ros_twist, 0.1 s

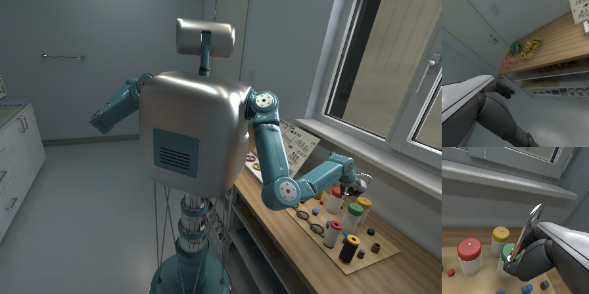R 180 -617 197, 42 10 -90, 16 -99 -3, 4, tips 17 33 124, 16 59 125, 7 45 63. L 328 482 282, 0 0 -100, -100 0 0, 96, tips 15 12 123, 21 -106 124, 4 -106 125. Base. Camera -758 -380 741, 85 31 -43, 38 -92 8

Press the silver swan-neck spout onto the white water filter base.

right_twist: {linear: {x: 0.000, y: 0.000, z: 0.000}, angular: {x: 0.00, y: 0.00, z: 0.00}}
right_gripper: {position: 0.000}
right_thumb: {thumb_x: -0.016, thumb_y: 0.001, thumb_z: -0.002}
right_index: {index_x: 0.000, index_y: 0.000, index_z: 0.000}
right_middle: {middle_x: 0.000, middle_y: 0.000, middle_z: 0.000}
left_twist: {linear: {x: 0.000, y: 0.000, z: 0.000}, angular: {x: 0.00, y: 0.00, z: 0.00}}
left_gripper: {position: 0.096}
left_thumb: {thumb_x: 0.000, thumb_y: 0.000, thumb_z: 0.000}
left_index: {index_x: 0.000, index_y: 0.000, index_z: 0.000}
left_middle: {middle_x: 0.000, middle_y: 0.000, middle_z: 0.000}
cmd_vel: {linear: {x: 0.213, y: 0.219}, angular: {z: 0.00}}
